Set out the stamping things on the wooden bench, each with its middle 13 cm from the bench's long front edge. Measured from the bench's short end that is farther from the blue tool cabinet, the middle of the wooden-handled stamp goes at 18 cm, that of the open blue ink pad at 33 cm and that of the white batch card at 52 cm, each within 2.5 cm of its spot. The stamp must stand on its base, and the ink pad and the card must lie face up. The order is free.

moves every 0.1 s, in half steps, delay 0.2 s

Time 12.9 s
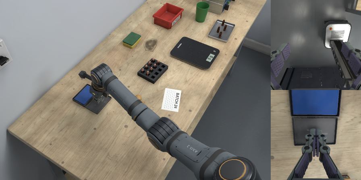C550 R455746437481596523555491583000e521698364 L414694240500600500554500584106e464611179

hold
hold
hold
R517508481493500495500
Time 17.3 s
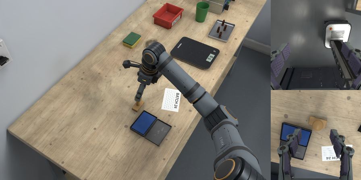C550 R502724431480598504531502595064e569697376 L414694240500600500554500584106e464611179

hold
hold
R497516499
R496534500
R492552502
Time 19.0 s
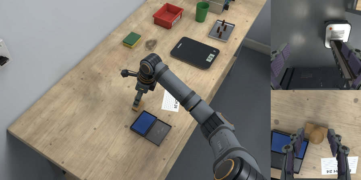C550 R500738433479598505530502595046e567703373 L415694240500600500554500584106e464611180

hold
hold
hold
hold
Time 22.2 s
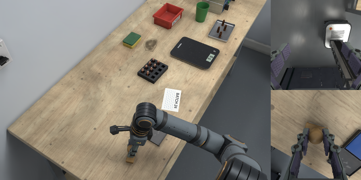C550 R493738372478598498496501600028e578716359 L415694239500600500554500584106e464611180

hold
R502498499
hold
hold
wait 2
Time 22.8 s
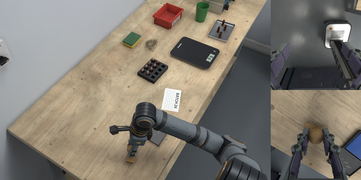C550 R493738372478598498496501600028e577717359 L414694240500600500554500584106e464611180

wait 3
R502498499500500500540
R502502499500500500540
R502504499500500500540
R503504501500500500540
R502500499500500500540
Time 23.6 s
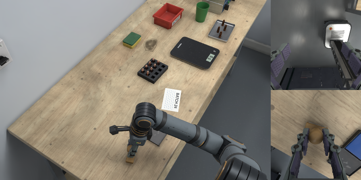C550 R493738372478598498496501600030e577717359 L414694240500600500554500584106e464611180

R503498498500498500540
R503498498500498500540
R502498499500500500534
hold
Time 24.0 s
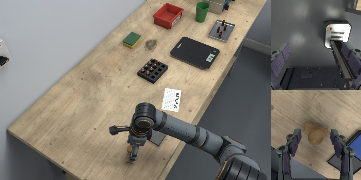C550 R493739372479598498496501600072e577717359 L414694240500600500554500584106e464611180

hold
hold
hold
R504498500
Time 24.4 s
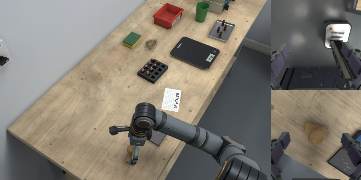C550 R493739372479598498496501600106e577717358 L414694240500600500554500584106e464611180

hold
R504494500
R506480499
R509460499
R515436503497500499500
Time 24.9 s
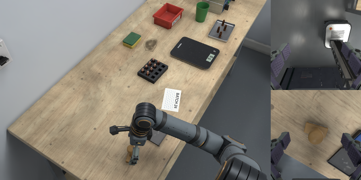C550 R493738372479598498496501600106e578716359 L414694240500600500554500584106e464611180

R519416505494498497500
R518406508489498497500
R516408507486498499500
R511424507486498499500
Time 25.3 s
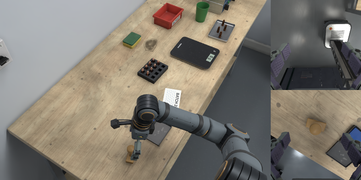C550 R495725373480598495496504600106e579706368 L415694240500600500554500584106e464611180

R507444505488500500500
R504466502
hold
hold
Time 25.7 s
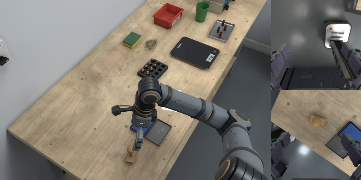C550 R496715374480597488495511599106e579698373 L414694240500600500554500584106e464611180

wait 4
R504500500
hold
hold
R503498498
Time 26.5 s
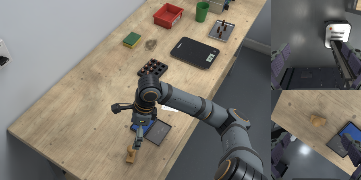C550 R496714374480597488495511599106e579698374 L414694240500600500554500584106e464611180

hold
hold
hold
hold
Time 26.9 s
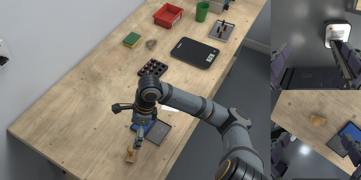C550 R497714374480597488495511599106e579698374 L415694240500600500554500584106e464611180

hold
hold
hold
hold
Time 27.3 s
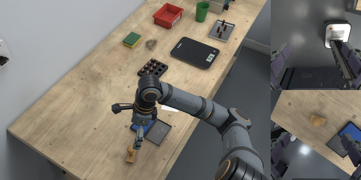C550 R496714374480597488495511599106e579698374 L414694240500600500554500584106e464611180

done
